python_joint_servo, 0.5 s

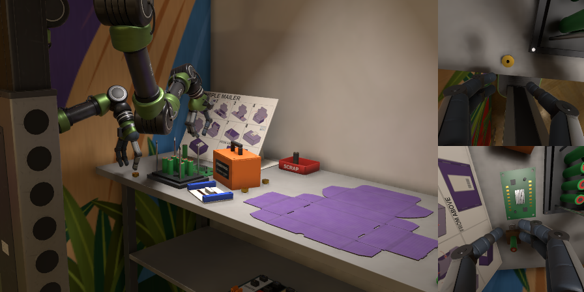R joints -34 26 88 -23 -80 -147, 593 73 937, 2 -1 -100, -100 3 -2, 25, tips 0 -22 145, 12 20 146, -12 20 146. L joints -8 -23 130 40 -98 108, 302 121 857, -1 0 -100, 1 -100 0, 50, tips 0 34 146, 12 -33 147, -12 -33 147. Torso joints 633. Base. Camera -584 -1236 1285, 68 70 -22, 72 -70 1
right.servo_j([-0.597, 0.456, 1.533, -0.405, -1.389, -2.571])
right.gripper.move(0.025)
right.move_thumb(0.000, -0.022, 0.145)
right.move_index(0.012, 0.020, 0.146)
right.move_middle(-0.012, 0.020, 0.146)
left.servo_j([-0.136, -0.406, 2.276, 0.697, -1.718, 1.881])
left.gripper.move(0.050)
left.move_thumb(0.000, 0.034, 0.146)
left.move_index(0.012, -0.033, 0.147)
left.move_middle(-0.012, -0.033, 0.147)
torso.move(0.633)
base.move(0.000, 0.000, 0.000)

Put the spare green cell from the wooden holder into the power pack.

right.servo_j([-0.718, 0.622, 1.195, -0.458, -1.288, -2.422])
right.move_thumb(0.000, -0.021, 0.145)
right.move_index(0.012, 0.021, 0.146)
right.move_middle(-0.012, 0.021, 0.146)
left.servo_j([-0.136, -0.407, 2.277, 0.697, -1.716, 1.880])
left.move_thumb(0.000, 0.035, 0.146)
